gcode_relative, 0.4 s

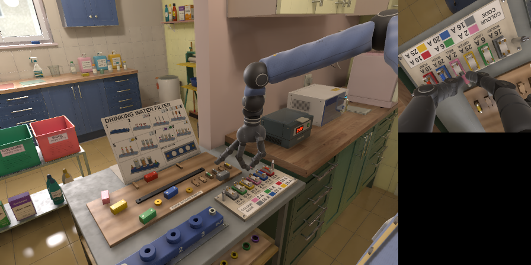R 661 -319 81, 0 0 -100, 45 89 0, 59, tips 0 -12 177, 15 11 176, -15 129 153. Base. Camera 107 310 596, 75 -52 -41, -59 -81 -4

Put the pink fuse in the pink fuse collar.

G91 G1 X-9.2 Y-12.4 Z-13.2 A-0.2 B0.1 C0.5 S44.7
